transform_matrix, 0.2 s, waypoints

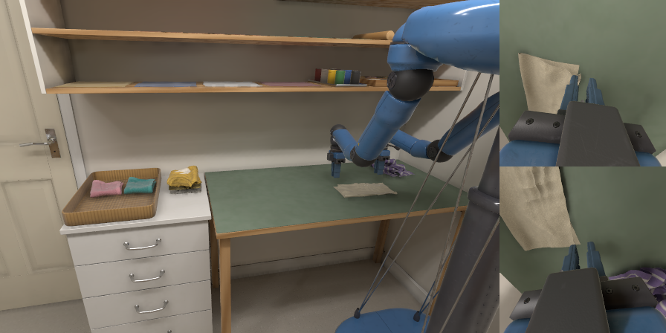R 576 -138 60, -13 0 -99, 99 -5 -13, 18. L 575 116 61, -12 1 -99, 99 -5 -12, 18. Base. Camera -646 844 620, 91 -20 -36, -21 -98 2
right matrix: 0.048 0.991 -0.126 0.576 0.999 -0.048 0.002 -0.138 -0.004 -0.126 -0.992 0.060; gripper: 0.018
left matrix: 0.054 0.991 -0.124 0.575 0.999 -0.054 0.006 0.116 -0.001 -0.124 -0.992 0.061; gripper: 0.018
base: 0.000 0.000 0.000

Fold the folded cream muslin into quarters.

right matrix: 0.048 0.996 -0.072 0.580 0.999 -0.048 0.001 -0.138 -0.002 -0.072 -0.997 0.072
left matrix: 0.054 0.996 -0.069 0.579 0.999 -0.054 0.005 0.116 0.001 -0.069 -0.998 0.072
